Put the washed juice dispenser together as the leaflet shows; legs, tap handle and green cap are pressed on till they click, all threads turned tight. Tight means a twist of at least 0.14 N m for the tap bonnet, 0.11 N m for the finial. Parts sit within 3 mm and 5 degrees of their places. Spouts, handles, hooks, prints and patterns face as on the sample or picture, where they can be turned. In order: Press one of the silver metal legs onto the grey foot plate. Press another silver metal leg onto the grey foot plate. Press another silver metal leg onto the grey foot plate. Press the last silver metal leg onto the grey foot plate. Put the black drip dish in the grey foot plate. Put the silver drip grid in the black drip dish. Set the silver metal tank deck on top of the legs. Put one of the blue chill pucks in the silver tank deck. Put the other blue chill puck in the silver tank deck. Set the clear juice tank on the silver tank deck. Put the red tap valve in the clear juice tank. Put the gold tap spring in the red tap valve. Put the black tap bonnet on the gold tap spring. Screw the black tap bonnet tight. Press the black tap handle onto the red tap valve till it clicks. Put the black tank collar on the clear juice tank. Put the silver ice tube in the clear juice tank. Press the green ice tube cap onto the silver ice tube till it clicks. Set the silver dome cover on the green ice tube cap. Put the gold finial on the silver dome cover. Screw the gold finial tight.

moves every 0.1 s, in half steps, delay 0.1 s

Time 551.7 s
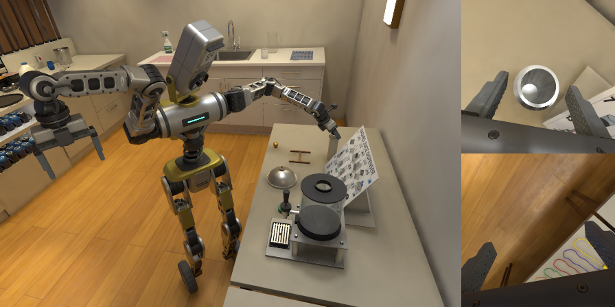C534 R392598391500600500581500559110e433563447 L627695572556582516527500404072e537628599

hold
L500500500500500500460
L500500500498500501460
L500500500498500501460
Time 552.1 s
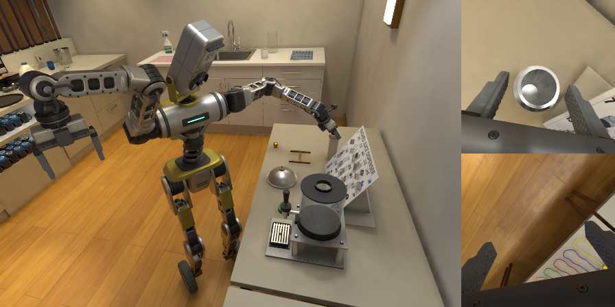C534 R392598391500600500581500559110e433563447 L627695573555582516527500404055e537628599

L500500500500500500460
L500500500500500500490
L500500500500500500490
L500500500500500500490
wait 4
L500490500
L499476498
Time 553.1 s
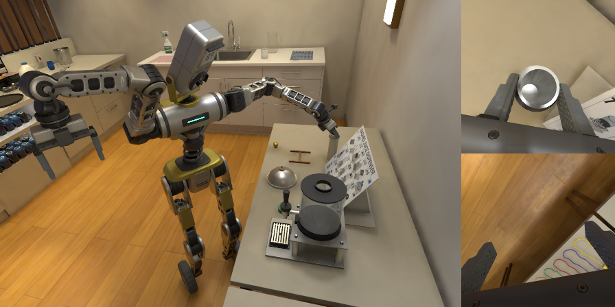C534 R392598391500600500581500559110e433563447 L627695573555582515527500404048e537628599

L496454498500502500500e489498509
L490434492500506500500e481498514
L475422478500516500500e469500519
L457418461499524498500
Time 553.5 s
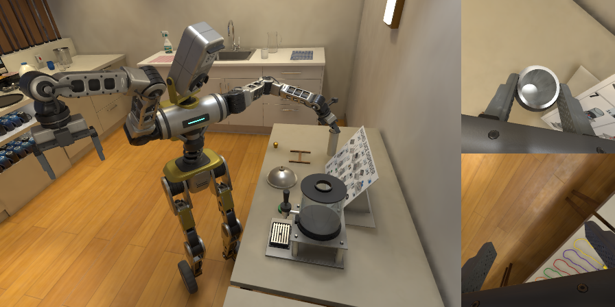C534 R392598391500600500581500559110e433564447 L625684571555582513523500403048e535628600

L448424445499530498500
L443432437500536500500
L442436428500540500500e477496512
L441438423500542500500e485502507
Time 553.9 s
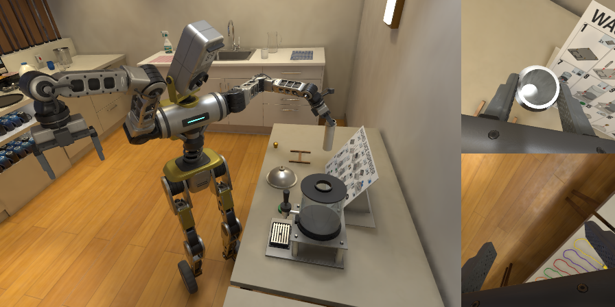C534 R392598391500600500581500559110e433563448 L614667559557582499499500400048e527626605

L445442421500546500500
L448446419500548500500
L450450418500548500500
L453450416500546500500e521502492
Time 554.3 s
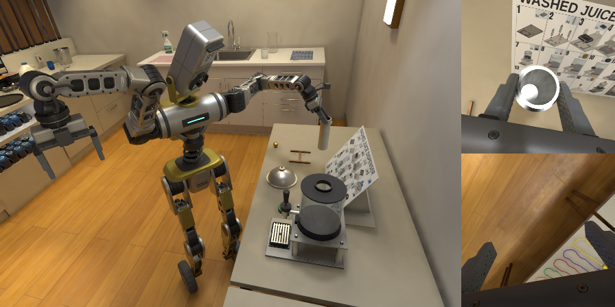C534 R392598391500600500581500559110e433563447 L602655542554582480465501406048e525625606

L457452418497546499500e530506484
L457454418497548499500e535504481
L459454417500548500500
L461454416500546500500
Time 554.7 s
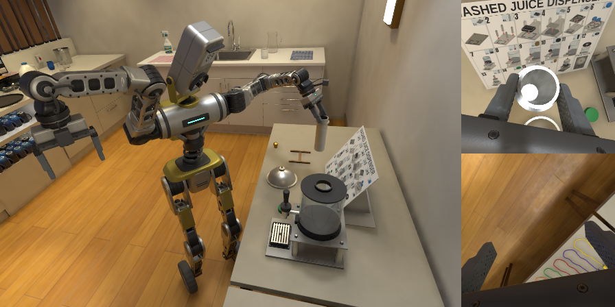C534 R392598391500600500581500559110e433563447 L592644524543582462434500425048e531626603

L462456415500546500500
L464456414500546500500
L465454411500546500500
L465454409497546499500
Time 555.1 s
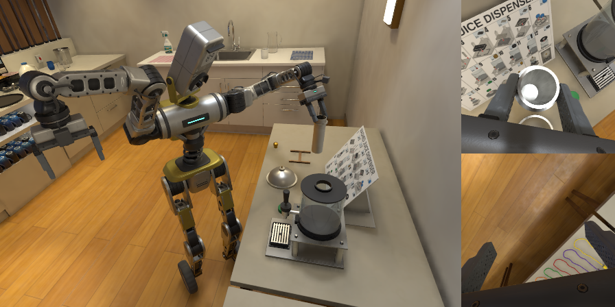C534 R392598391500600500581500559110e433563448 L583635505527582450412500452048e544623594

L468454405497546499500
L469454404500544500500
L473456402500542500500
L476456400500540500500
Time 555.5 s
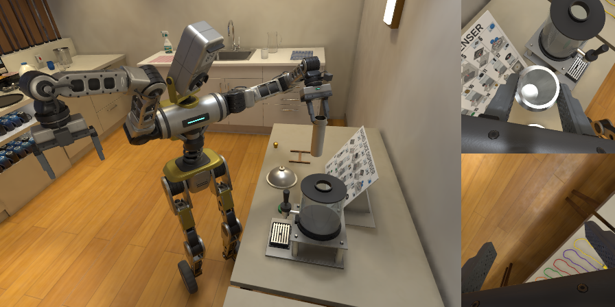C534 R392598391500600500581500559110e433563448 L576625484508582444401500485048e558619577

L479456400500536500500e537470400
L483458400497532499500
L486462403497526499500
L490470410500522500500
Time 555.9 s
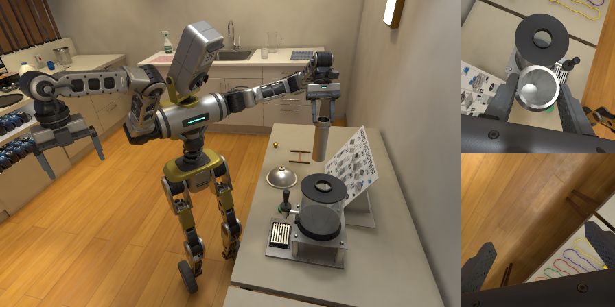C534 R392598391500600500581500559110e433563448 L572615462493582443401500512048e567613554

L492478425499516498500
L492484441499510498500
L493490462500506500500
L494496478498504501500
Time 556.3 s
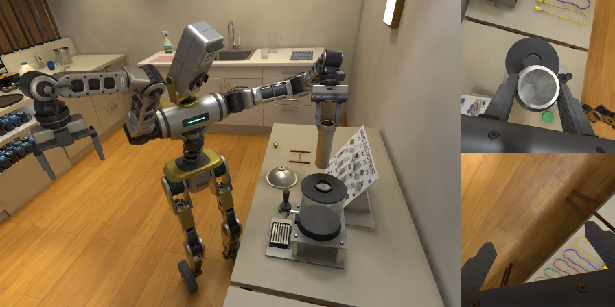C534 R392598391500600500581500559110e433563448 L570611446487582445403500523048e568608536

L496500490
hold
L500498500
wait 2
L499500494
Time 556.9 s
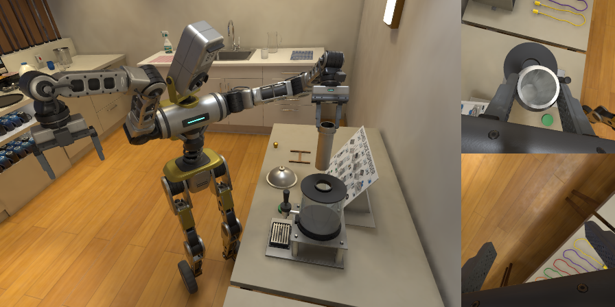C534 R392598391500600500581500559110e433563447 L570611444486582444403500524048e568607533

L497500483
L495502468
L493504455
L491506447
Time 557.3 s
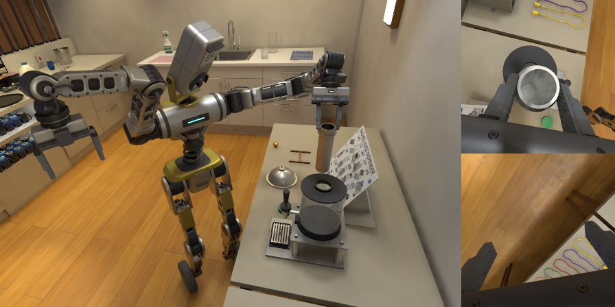C534 R392598391500600500581500559110e433563447 L569611441486582444403500524048e568607530

L491508447
L493512455
L495514465
L498516482
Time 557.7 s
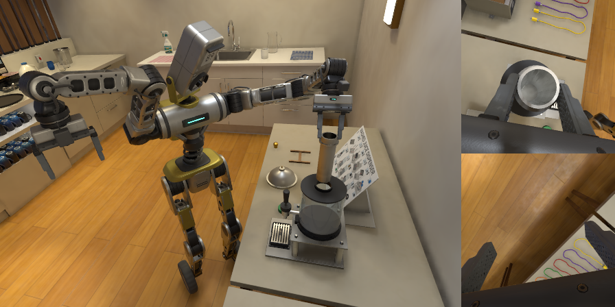C534 R392598391500600500581500559110e433563448 L567613429486582444403500524048e566606521

L500518496
L500516500
L501512502
L500506500
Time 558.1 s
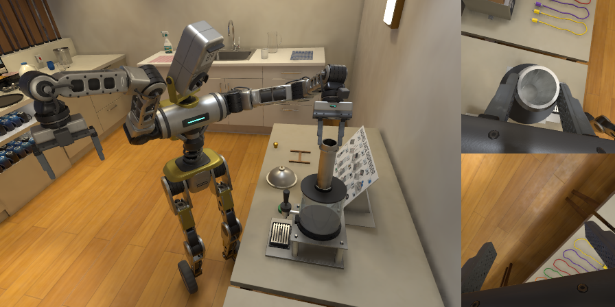C534 R392598391500600500581500559110e433563448 L567617427486582444403500524048e566608520

hold
hold
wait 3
L499498503
hold
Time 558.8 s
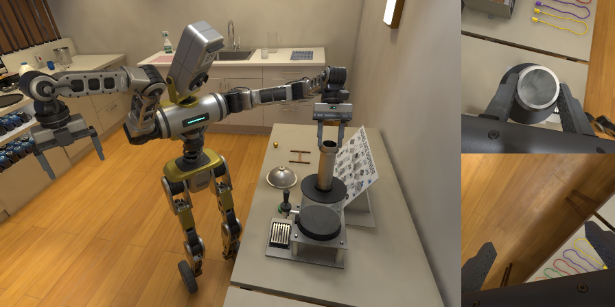C534 R392598391500600500581500559110e433563447 L567618427486582444403500524048e566608520

hold
L500498500
hold
L500500500
L500508500
L498520501
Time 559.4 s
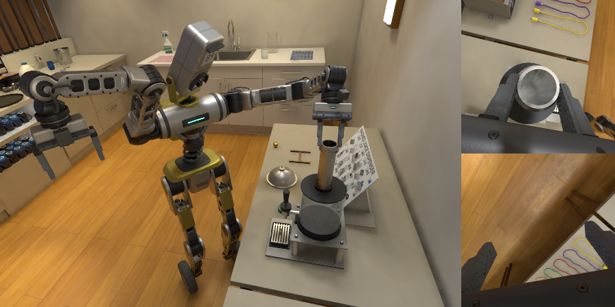C534 R392598391500600500581500559110e433563447 L567618427486582444403500524048e566608520

L500538500
L501556502
L501566502
L501570502
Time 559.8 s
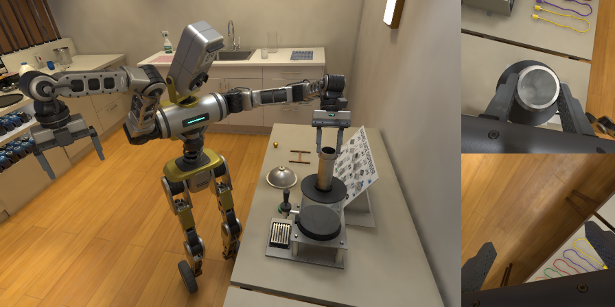C534 R392598391500600500581500559110e433563447 L567626427486582444403500524048e567612523

L501570502
L498570501
L500564500
L501556502
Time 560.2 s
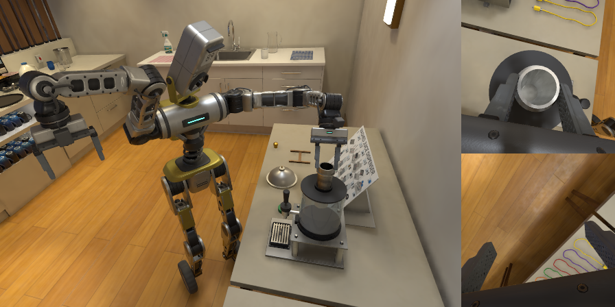C534 R392598391500600500581500559110e433563447 L567642427486582444403500524048e568619527

L501542502
L500530500
L498518501e501498502
L498512501
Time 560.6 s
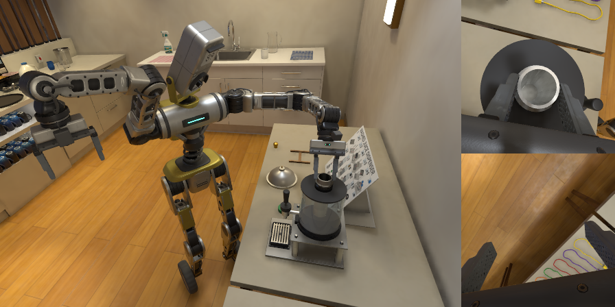C534 R392598391500600500581500559110e433563447 L567652427486582444403500524048e569623528

hold
hold
hold
L500500500500500500519
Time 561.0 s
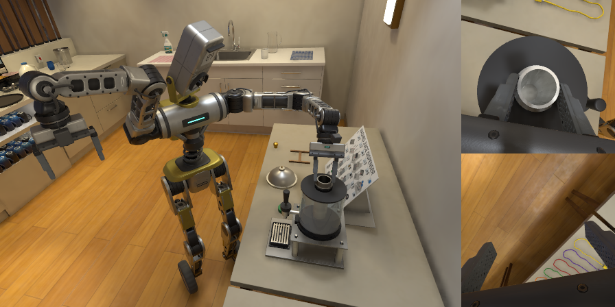C534 R392598391500600500581500559110e433563447 L567654428486582444403500524048e569622529

hold
hold
hold
L501498502
L501492506
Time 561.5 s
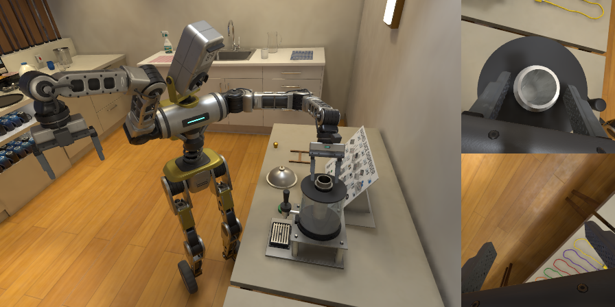C534 R392598391500600500581500559110e433563447 L567654428486582444403500524067e569622529

L503482512
L507470526502502499500
L510464543
L508484568502506499500
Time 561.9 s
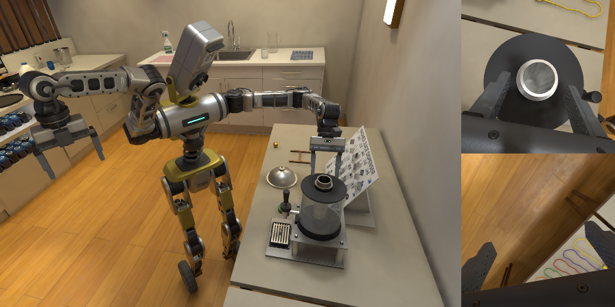C534 R392598391500600500581500559110e433563448 L568649432486582445403500525067e569621531

L505512588503512501500
L496534596504518500500
L483546595506520499514
L471552590508522498500
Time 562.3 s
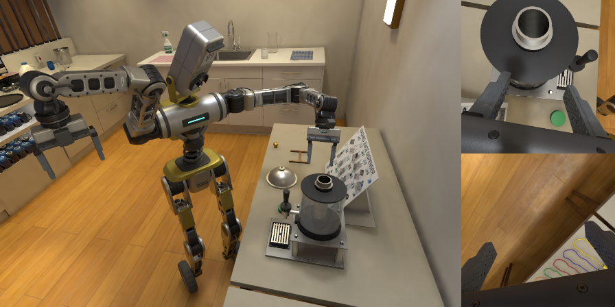C534 R392598391500600500581500559110e433563447 L568652451481583448406501535067e569622547

L463556586508526498500
L460566576508530498500
L456574567510532496500
L458584554509532495500
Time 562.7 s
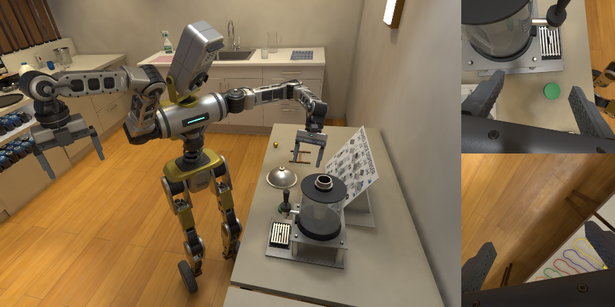C534 R392598391500600500581500559110e433563447 L560666469474587458415500553081e565622562

L461592540507532493500
L468598529509534492500
L475602520509536492500
L481604514507534493500
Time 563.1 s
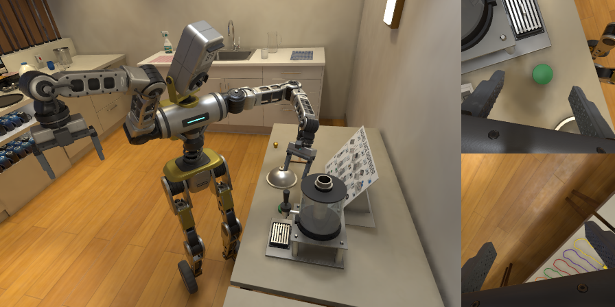C534 R392598391500600500581500559110e433563447 L552686477469591471432500573081e564624565

L483604510506530494500e510524463
L487598506505526492500
L492588502503522493500
L495574503502516496500
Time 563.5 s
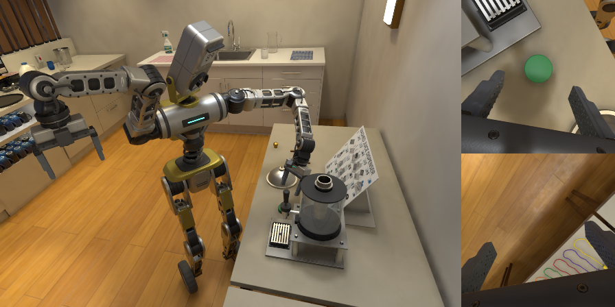C534 R392598391500600500581500559110e433563448 L548709479469593482449500586081e566630557

L497558502502512496500
L497540499
L499522498
L500508500500502500500
